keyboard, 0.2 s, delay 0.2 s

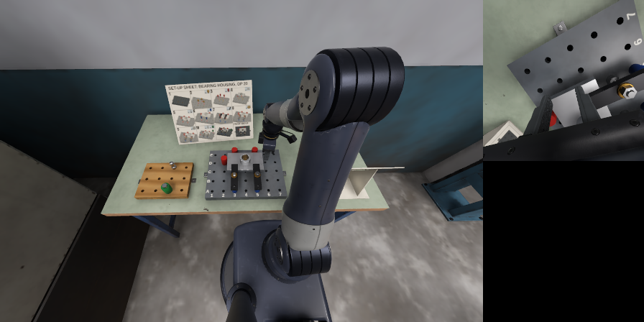R 114 583 443, 0 100 -1, -17 -1 -99, 38. Base. Head -1 55. Camera 694, 0 82 57, 100 0 0

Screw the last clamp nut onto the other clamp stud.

> d20 f10 w40 q15
